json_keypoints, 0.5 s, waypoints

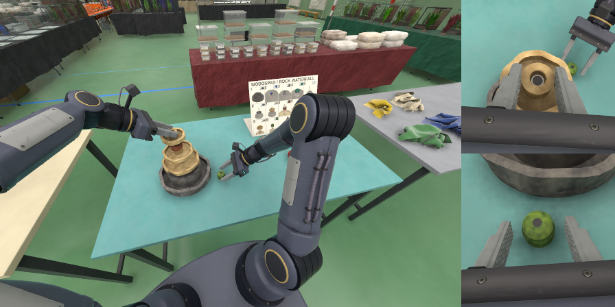R 444 -149 29, 18 75 -64, 97 -23 0, 57. L 517 9 266, 19 -74 -64, -97 -25 0, 35. Base. Head -21 47. Camera 47 -29 606, 63 -25 -73, -37 -93 0
{"right": {"points": [423.0, -238.5, 105.8, 406.4, -139.9, 29.0, 481.6, -157.8, 28.8]}, "left": {"points": [493.5, 97.9, 343.0, 490.1, 1.9, 266.0, 543.4, 15.8, 265.9]}, "base": [0.0, 0.0, 0.000], "head": [-0.375, 0.820]}

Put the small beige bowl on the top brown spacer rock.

{"right": {"points": [423.9, -231.7, 96.3, 408.0, -133.2, 19.2, 483.1, -151.1, 19.5]}, "left": {"points": [493.2, 99.1, 320.3, 494.0, 4.3, 243.2, 538.7, 15.9, 243.2]}, "base": [0.1, 0.1, 0.000]}
